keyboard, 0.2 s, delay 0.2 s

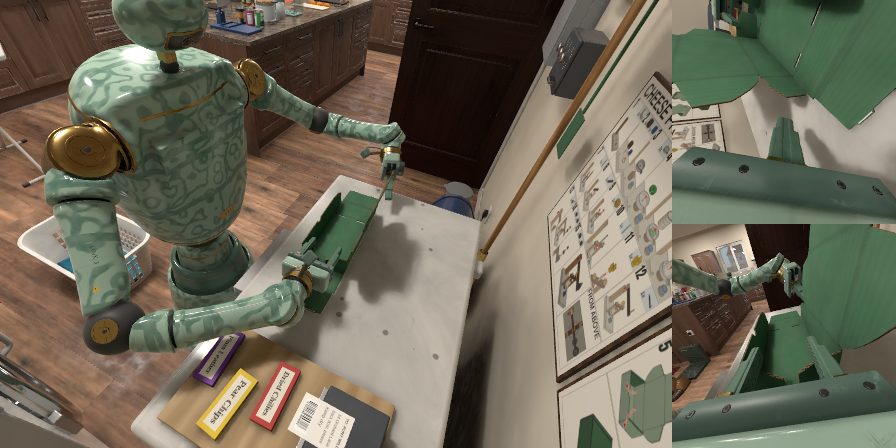R 12 588 517, 41 14 90, 91 -1 -41, 63. L 207 597 751, -4 53 -85, 10 84 53, 0. Base. Camera 656, 5 70 72, 100 -7 0

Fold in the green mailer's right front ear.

L> a10 f6 s16
